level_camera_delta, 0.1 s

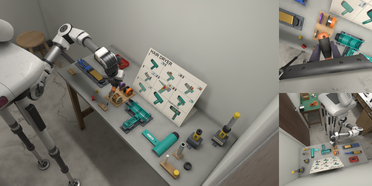R -79 844 805, 12 96 24, 97 -7 -22, 33. Base. Camera 1021, 5 75 66, 100 -7 0

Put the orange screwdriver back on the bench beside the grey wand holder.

R554492460502525497493 B500500500
